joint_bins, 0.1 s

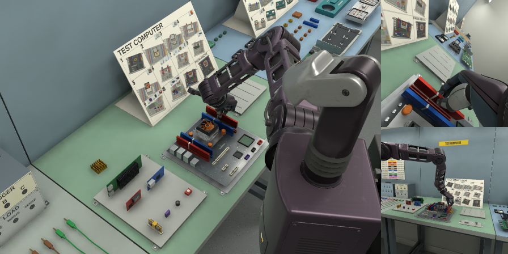R joints 14 91 -62 90 57 -66 141, 220 -596 61, 0 0 -100, -52 -85 -1, 2, tips 12 32 105, 20 47 105, 6 47 106, -8 34 48, -18 34 44. Torso joints 797. Base. Camera 218 425 1043, 8 -69 -72, -99 -11 0

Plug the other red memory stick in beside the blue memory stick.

128 127 128 127 127 129 127 0 128 128 128 128 128 128 128 128 128 128 128 128 128 128 128 128 128 128 128
